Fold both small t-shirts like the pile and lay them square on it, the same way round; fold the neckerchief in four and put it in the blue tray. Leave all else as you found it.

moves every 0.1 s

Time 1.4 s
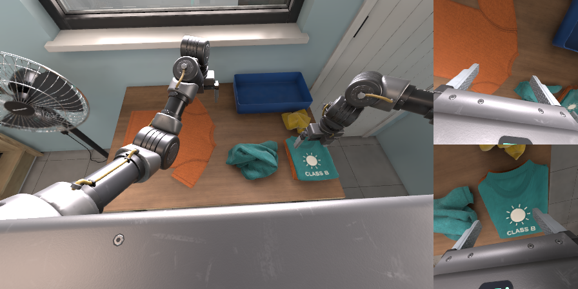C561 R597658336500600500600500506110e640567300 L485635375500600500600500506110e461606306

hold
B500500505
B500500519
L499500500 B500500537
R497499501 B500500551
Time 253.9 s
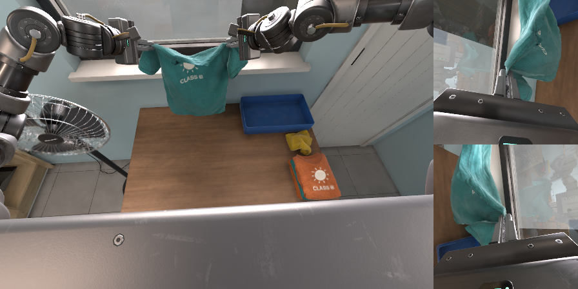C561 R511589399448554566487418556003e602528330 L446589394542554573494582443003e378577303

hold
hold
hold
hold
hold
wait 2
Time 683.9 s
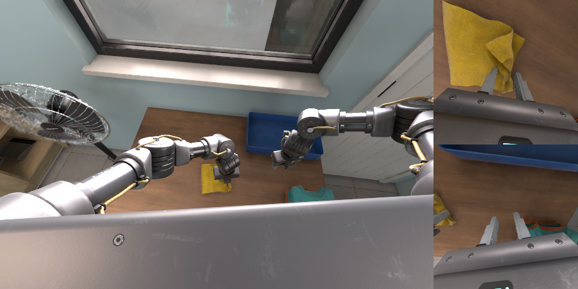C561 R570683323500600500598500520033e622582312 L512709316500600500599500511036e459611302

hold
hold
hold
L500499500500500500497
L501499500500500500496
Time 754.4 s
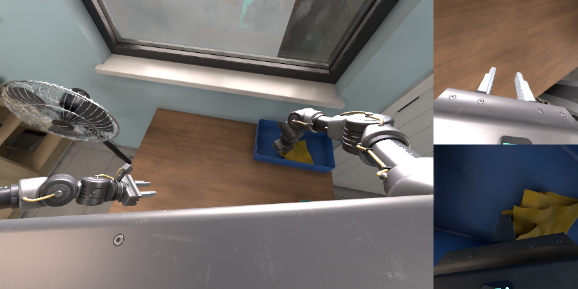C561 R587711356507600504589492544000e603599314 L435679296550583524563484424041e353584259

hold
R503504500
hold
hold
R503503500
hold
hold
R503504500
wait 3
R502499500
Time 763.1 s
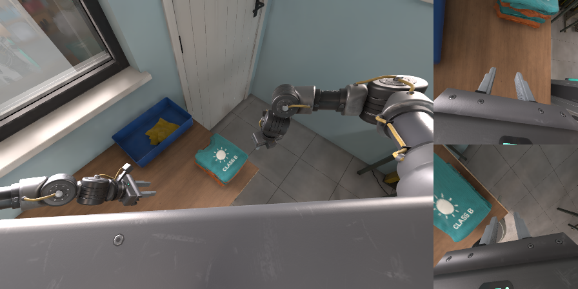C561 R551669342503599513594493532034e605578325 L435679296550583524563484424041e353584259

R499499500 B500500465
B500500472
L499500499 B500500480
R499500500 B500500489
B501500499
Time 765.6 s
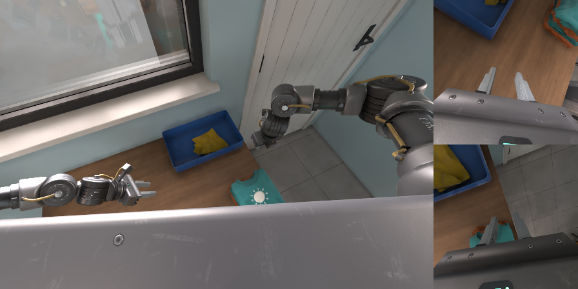C561 R551669342503599514594493532034e604578325 L435679296550583524563484424041e353584259

R492499501499499500500 L501497506499500502500
R484496502499498500500e484495509 L503492513498501504497
R470494504498495500500e469487517 L507486525497502508500
R457492506497494500500e457483521 L508482535495502511500
R449491508497493500500e451486519 L509478542494503513500
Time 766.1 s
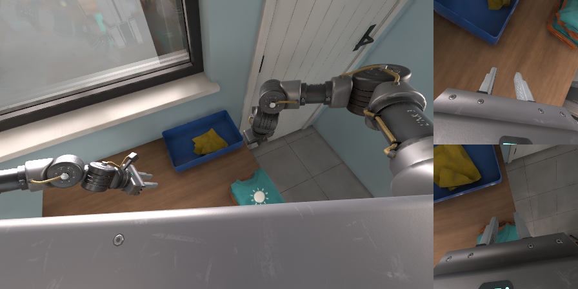C561 R539667344502599511592494538034e593574331 L437674306542588520563487423038e356583270

R447490508497493500500e450491514 L509477544494503514500
R448489507496492500500e446484513 L510476544494503515500
R447489506496492500500e446483510 L511475544494502515497
R448489506497492500500e448489505 L510475544494502515500
R448489506497492501500e449493501 L509475544494502515500
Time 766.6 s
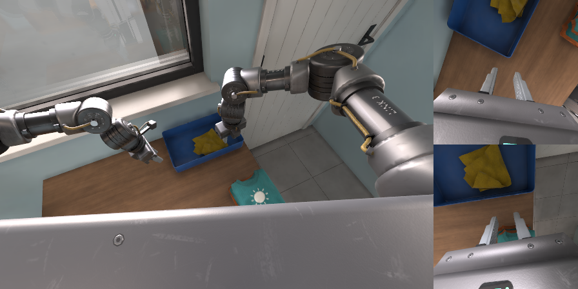C561 R512662347501600505587497550034e566568336 L442662328521597509562494422035e373575300

R448489507497493501500e449492498 L510476543494503515500e552469552
R451490507497493500500 L510477540494503514500e553460547
R463493504498494500500 L507482531496502511500e544463535
R474495503499496500500 L504487521498501508500e532475522
R488497501 L502494509499500504500
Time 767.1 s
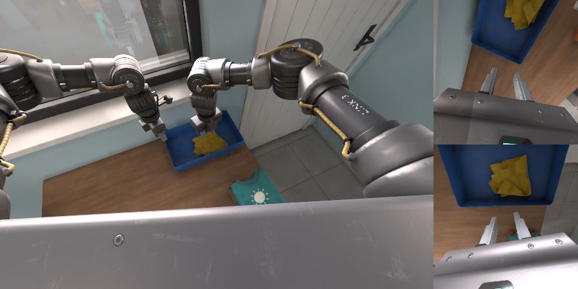C561 R491658349501600500581499559034e544565334 L445652345501600500559500420035e395559319

R495498500
R500500500500500501500
R500500500
hold
R501502500 L501502500
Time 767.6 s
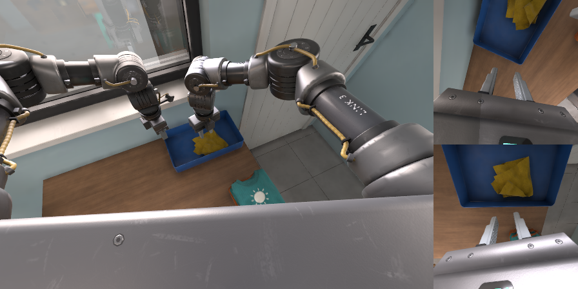C561 R490657350500600500580500560034e544565334 L446652346500600500560500420035e397559320

R500507500e499506500 L500506500e501506500
R500514500e499514500 L500513500e500513500
R500520500e499520500 L500521500e500520500
R500524500e499524499 L500525500e501524500
R500522500e499521499 L500523500e501521500
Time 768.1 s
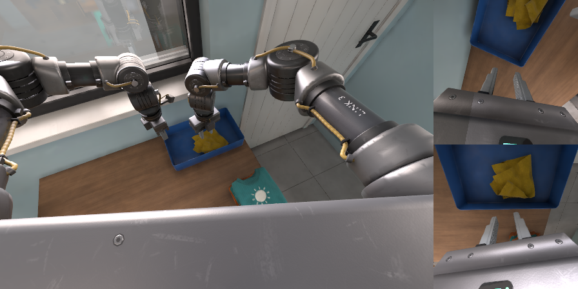C561 R490659350500600500580500559034e543566333 L446653346500600500560500420035e397560320

R500519500e499518500 L500519500e500518500
R501518499e500518500 L500518500e499519501
R500519499e500520500 L500518499e500519500
R500518500e500519500 L500518500e500518500
R500518500e499518500 L500517501e500518500
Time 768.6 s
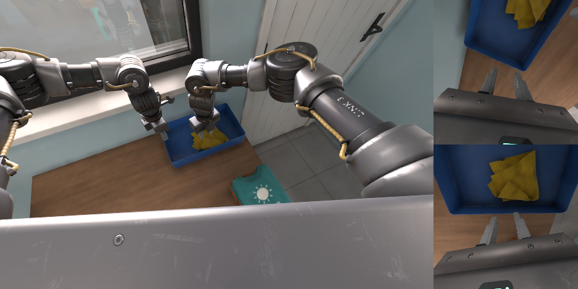C561 R490659350500600500580500559034e543566333 L446654346500600500560500420035e397560320

R500517500e500517500 L500517500e500518500
R500517500e500517500 L500517500e500517500
R500517499e500518500 L500517499e500517500
R500516499e500517500 L500516500e500516500
R501515500e500516500 L500515500e500517501
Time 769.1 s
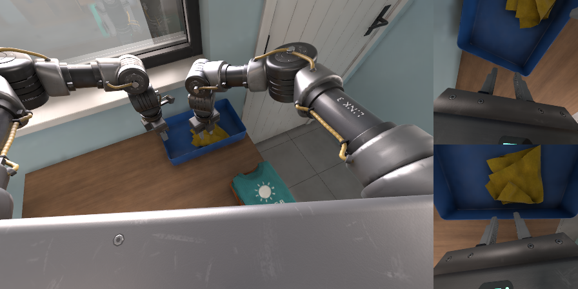C561 R490660350500600500580500560034e543566333 L446654346500600500560500420035e397561320

R501515500e500516501 L500515500e500516500
R500515500e500516501 L500515500e500516501
R500512500e500514501 L500512500e499513501
Le499508500
hold
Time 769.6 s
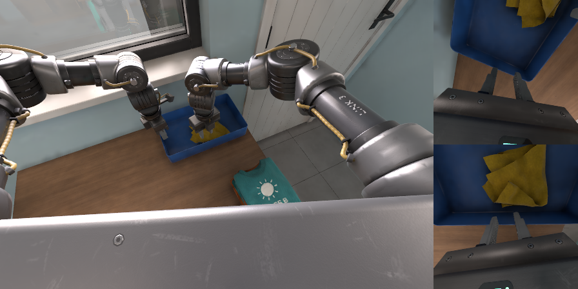C561 R490657350500600500580500560034e544565334 L446652346500600500560500420035e397559320

hold
hold
hold
R500500500 L501500501500499500500
R501499499 L501500502500497499500
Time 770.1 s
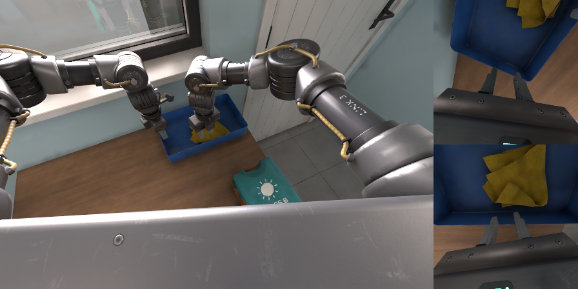C561 R490657350500600500580500560034e544565334 L446652346500600500560500420035e397559320

R503497499 L502500504500494497500
R505496499501499500500 L503501506501492496497
R506495498 L505501509502489495500
R507494498501499500500 L506501512502486494500
R508493498501499501500 L506501513502484493500
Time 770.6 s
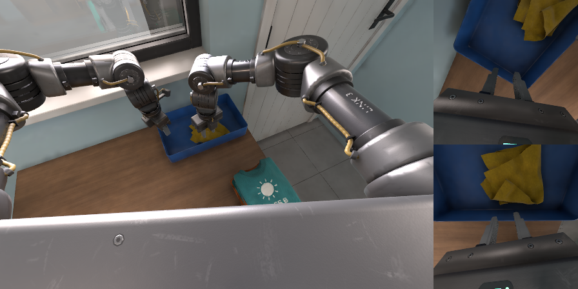C561 R493655349500600502580499561034e547563335 L448652351508600503574496433032e395561319

R509493498502498501500 L506502512502484492500
R509493497e510492504 L507503512502483492500
R508493497501498500500e509490503 L508503512502483492500
R508493498e511491502 L508503511502483492500
R509494498501499501500e510494503 L507504511502484492500
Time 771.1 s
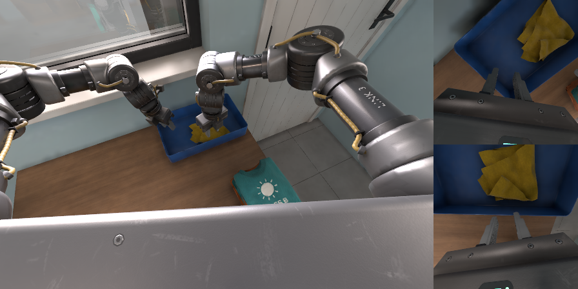C561 R497651348498600504578499563034e553560336 L452653357520597511589487457032e391566316

R509494498502498501500 L508504511501485492500
R509494497 L509505510500485491500
R509494498502498500500 L509505511499485489500e495509494
R508495497502498500500 L509507510498485489500e495513492
R508494497502498501500 L509507510498486489500e496515492
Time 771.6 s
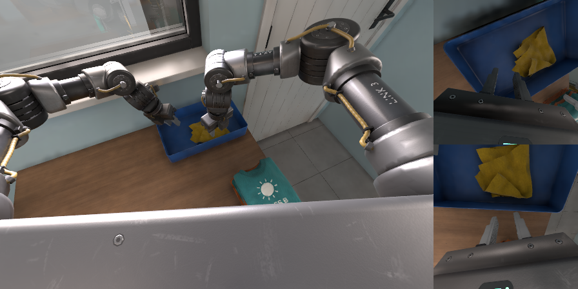C561 R502648347497600507576497565034e559557338 L456656362533593516594470482032e389572313

R508494497502498501500 L509509509499486489500e496517492
R509494498502497501500 L510510509499486489500e496517491
R509494498502497500500 L510510509498485489497e498518491
R508495498502498500500 L510511509498486489500e499518491
R507496497502498501500 L509511508499487489500
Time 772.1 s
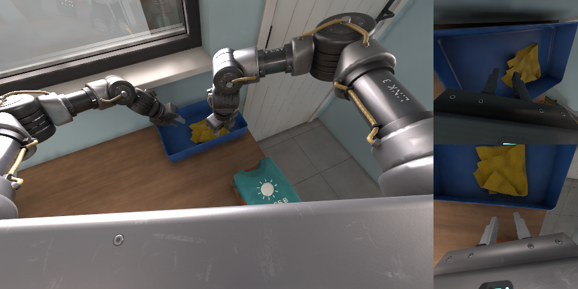C561 R506645346496599511573496568034e564555338 L461662367545586523588453506029e388580310

R507496498 L509510506499489491500
R506496498501499500500 L507508505499490493500
R504498499501499500500 L506505504500493495500
R502499499 L503503502500496496500
hold
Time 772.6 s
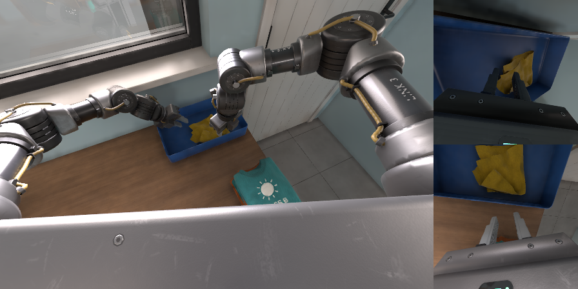C561 R508644345495599513572495570034e568554338 L463665369550582528581444517029e389587307

hold
L500500500
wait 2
L501502500
L501504500
L503507500
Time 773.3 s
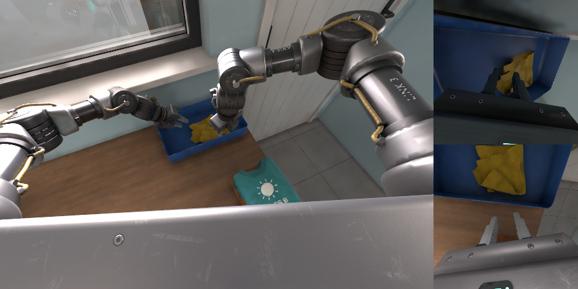C561 R508644345495599513572495570034e568554338 L464665369551582528581444517029e389588306

L503510501500499501500
L505511501
L505512502
L506512502
L506512502
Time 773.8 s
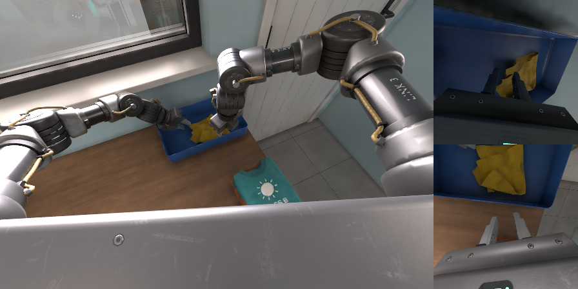C561 R508644345495599513572495570034e568554338 L466671370550582528581444518029e393591307

L507509503
L508507503
L509504504
L510502504
L509500503
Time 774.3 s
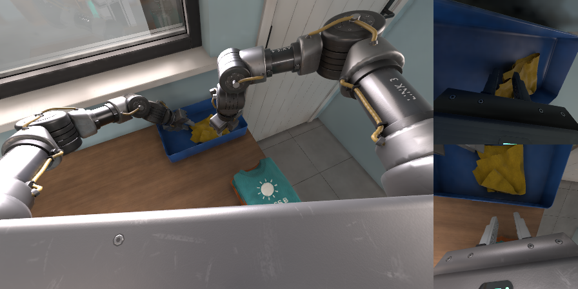C561 R508644345495599513572495570034e568554338 L470674372550582528581444518029e398593309

L506500502
L503500501
hold
hold
L501500501
L502501502
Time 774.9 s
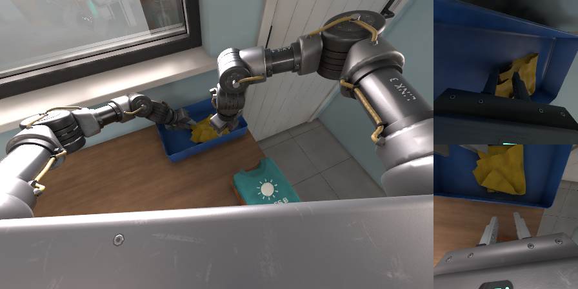C561 R508644345495599513572495570034e568554338 L472674372550582528581445518029e400593309

L503502502
L502502502
L502502502
L502501502
hold
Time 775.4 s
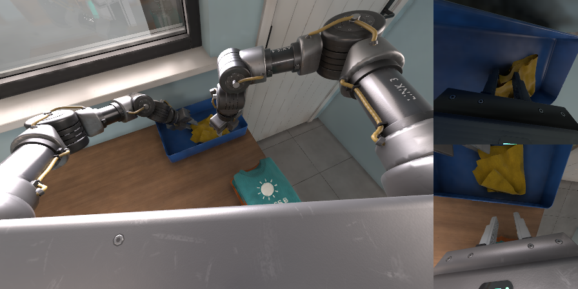C561 R508644345495599513572495570034e568554338 L473675373550582528581445518029e402594310

hold
hold
L500500500500500500492
hold
hold
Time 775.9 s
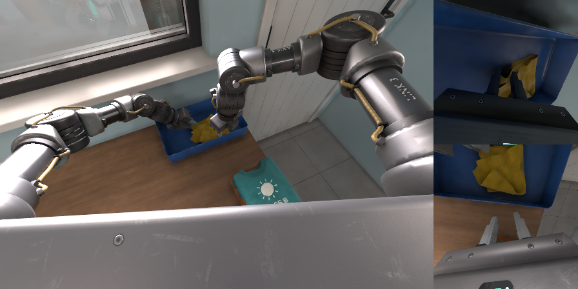C561 R508644345495599513572495570034e568554338 L473675374550582528581445518021e402593310

hold
L500500500501500500490
hold
L500500500
hold
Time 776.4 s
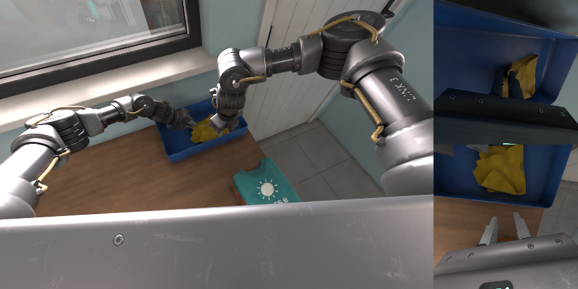C561 R508644345495599513572495570034e568554338 L473675374550582529581444518012e402594310

L501500500500500500494
L500500500500500500494
hold
hold
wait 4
L499497499499500500500e498494503
